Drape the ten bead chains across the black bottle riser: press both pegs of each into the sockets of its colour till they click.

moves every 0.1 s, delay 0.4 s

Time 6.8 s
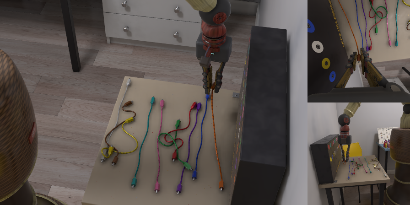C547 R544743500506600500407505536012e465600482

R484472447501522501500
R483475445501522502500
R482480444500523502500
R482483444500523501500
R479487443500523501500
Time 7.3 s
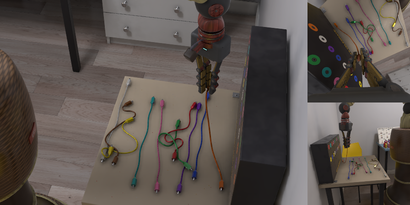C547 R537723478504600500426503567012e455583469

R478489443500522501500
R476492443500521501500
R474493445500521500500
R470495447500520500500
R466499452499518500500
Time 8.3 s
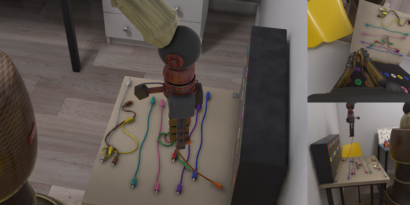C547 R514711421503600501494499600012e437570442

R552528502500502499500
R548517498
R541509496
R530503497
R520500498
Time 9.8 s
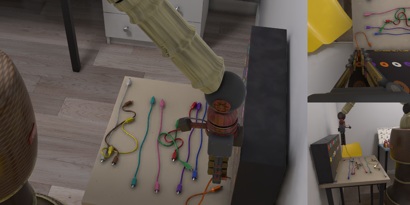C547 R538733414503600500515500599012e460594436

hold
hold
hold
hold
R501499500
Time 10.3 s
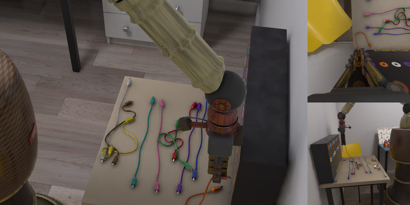C547 R538733415503600500515500599012e460593436

R504500499500501501500
R506499499
R507498499
R507498499
R507497499
R511496498
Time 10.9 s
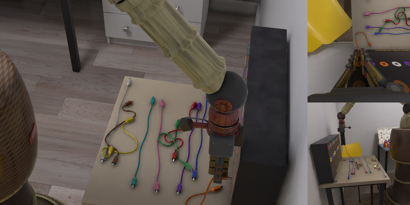C547 R539733414502600500515500599012e461595436

R514495497
R513496497
hold
R504497499
R499497500
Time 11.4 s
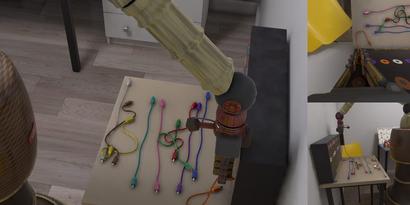C547 R542733414500600500516500599012e463598435

R498498500
hold
hold
R498497500500500500500
hold
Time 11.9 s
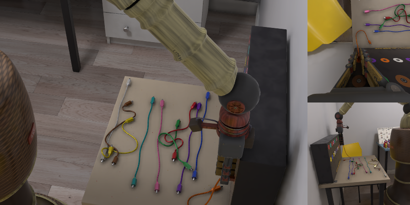C547 R543733414501600500516500599012e463598435

hold
hold
R498498500
hold
hold
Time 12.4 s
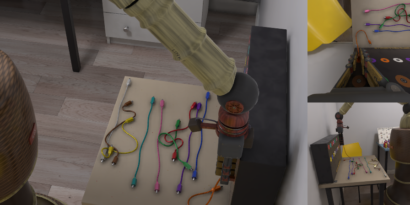C547 R543733414501600500516500599012e463597436

hold
R498498500500500500510
hold
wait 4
R498496501
R492488503500500499500
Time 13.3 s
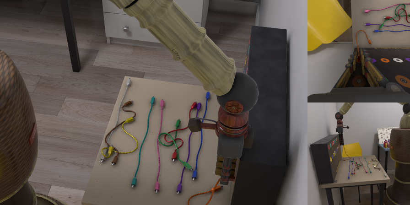C547 R543733414501600500516500599016e463597435

R482483506500497499500
R466491514499489499500
R457509522499481500500
R472533528497473500500
R496550529495469500500
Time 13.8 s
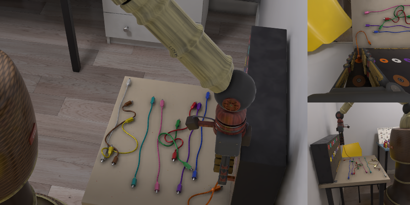C547 R541731414502600500515500599022e461595436

R514559525494468500500
R523556519495471499500
R521547511497478499500
R516537504499486499500
R512525500500493498500
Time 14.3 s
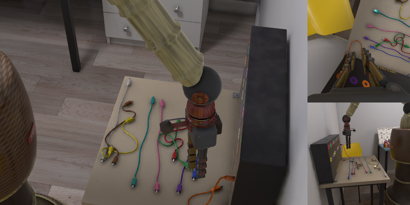C547 R530744426503600496473505596022e459593442

R507515499
R504506499
hold
hold
hold
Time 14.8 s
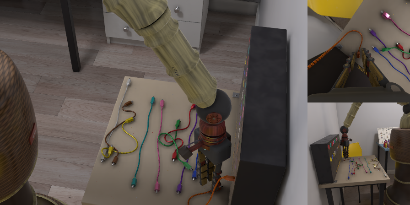C547 R539766430506600493446509584022e471612445

R500499498500499500504
R502500497
R501503498
R500506499
R499508500
R499509500
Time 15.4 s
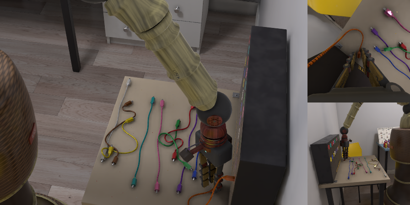C547 R540767430506600493446509584022e471615445

R498508500
R498506500
R498502500
R498502500500500500474
hold
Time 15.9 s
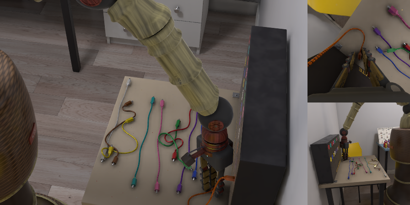C547 R541771430506600493446509584026e473618444

hold
hold
hold
hold
hold
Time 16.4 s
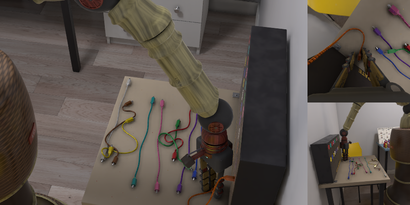C547 R541772430506600493446509584026e473619444

hold
hold
hold
hold
hold
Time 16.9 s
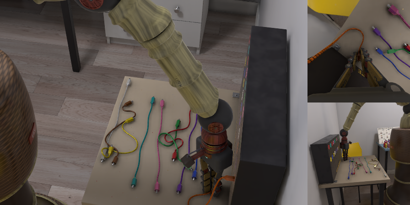C547 R540773430505600494446508584013e473620444

R492492501500501500500
R485482503501504500500
R478465507502512500500
R475452510504522501500
R480443514506530502500
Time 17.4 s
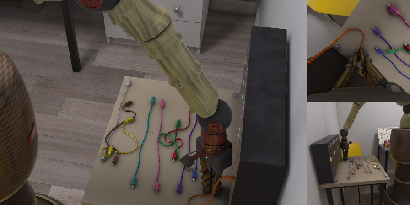C547 R540773430506600493446509584012e473620444

R490441516507534502500
R502442516505533502500
R511448513502529501500
R522464506501519501500
R529481500501509501500
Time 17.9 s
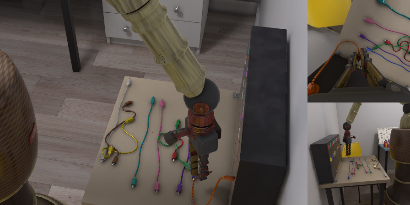C547 R531755434505600497472504596012e464601446

R527493497
R519497496500501499500
hold
R499497499
R498497500500500500500
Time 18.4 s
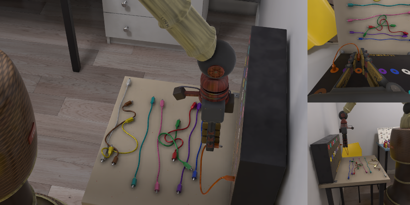C547 R538734439502600499513500599012e460592449

hold
R500500500
hold
hold
hold
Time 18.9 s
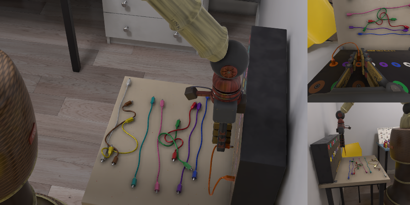C547 R543733438503600499514500599012e462594449

hold
hold
hold
hold
hold
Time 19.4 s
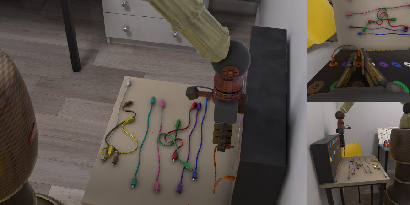C547 R543733438502600499514500599012e462594449

hold
hold
hold
hold
hold
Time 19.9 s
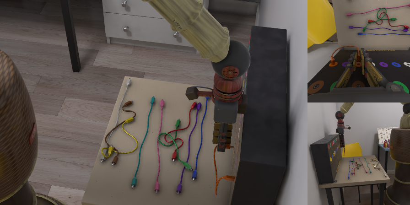C547 R543733438502600499514500599012e463594449

hold
hold
hold
hold
hold
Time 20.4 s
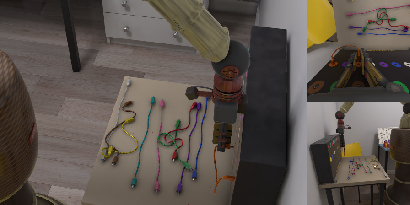C547 R543733438502600499514500599012e462594449

R501498498
R504498498
R506498498
R507497498
R507497498
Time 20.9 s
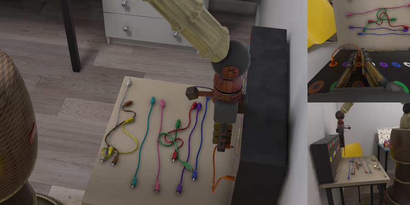C547 R543733438502600499514500599012e462594449

R507497498
R510496497
R512495497
R510495497
hold
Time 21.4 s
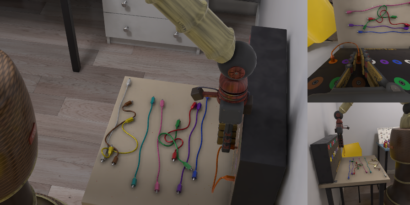C547 R546733438502600500514500599012e464596448

R503496499
R499497499
R498497500
hold
hold
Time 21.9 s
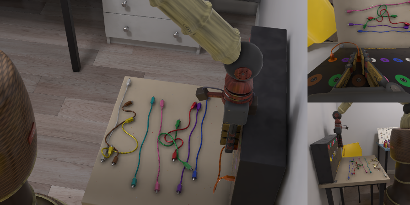C547 R548733437500600500514500599012e466599448

R499497499500500499514
hold
hold
hold
hold
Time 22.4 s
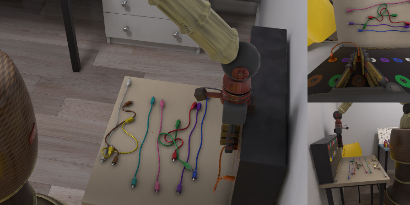C547 R548733437502600500514500599012e465597448

hold
hold
hold
R495494502
R488485506
R478482517500497500500
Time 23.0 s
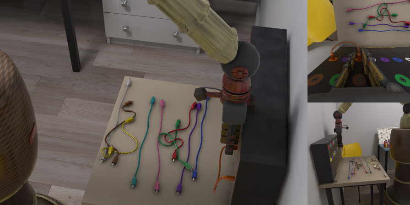C547 R548733437503600500514500599023e465597448

R466489533500491500500
R466501549500484500500
R476512559500477501500
R490519562500470501500
R501522563500466501500
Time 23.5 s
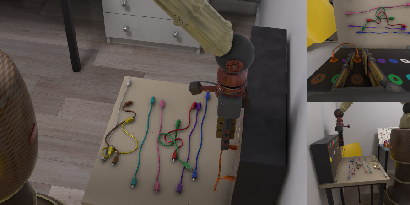C547 R545729439503600499514500599026e461591450

R507521562500464501500
R509521562501463500500
R510521561501463500500
R511522561501464500500
R512526559501467500500
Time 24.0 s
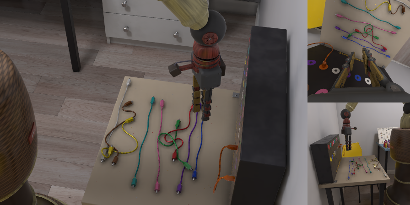C547 R534735470502600500468501595026e459590465

R511532555501471499500
R508536545501478499500
R505537531501487499500
R503532517501494499500
R501523506
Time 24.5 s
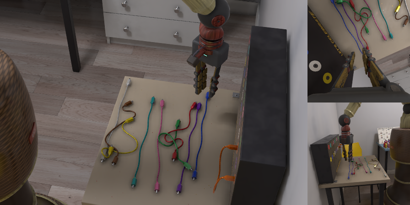C547 R539746499500600501421500561026e466604483

R500512500501500499500
R499504498
hold
hold
hold
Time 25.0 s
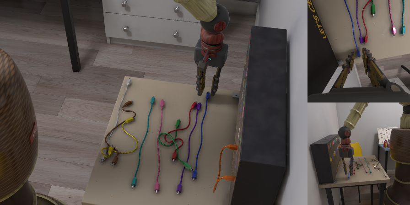C547 R543765518500600501407500536026e471621493

hold
hold
R499498498
hold
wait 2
R499502499
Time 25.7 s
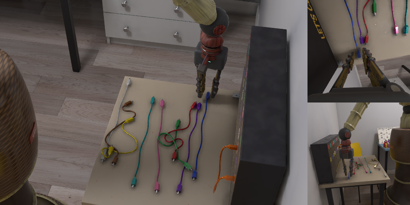C547 R543768518501600501407500536026e472623493

R499507499
R499510499
R499510499
R498507499
R498504499
R499501499
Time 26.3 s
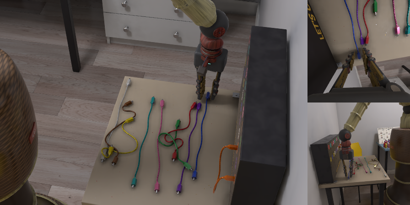C547 R543770518501600501407500536026e472624493

R499501499500500500474
hold
hold
hold
hold
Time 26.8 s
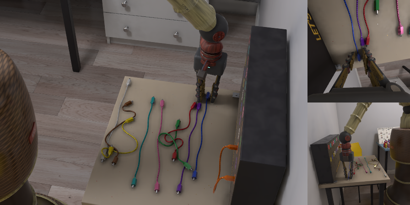C547 R543773518501600501407500536026e473627493

hold
hold
R499500499
hold
hold
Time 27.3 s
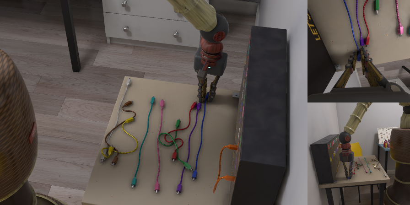C547 R543773518500600501407499536013e473628493

hold
hold
R499489499
R500476500500501499500
R504458504500508500500
R506448508500515500500
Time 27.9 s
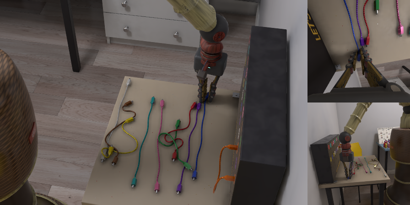C547 R543773518500600501407500536012e473628493

R509443512501522500500
R510444514501527500500
R508443514500531501500
R503445509500533501500
R497455489501534500500
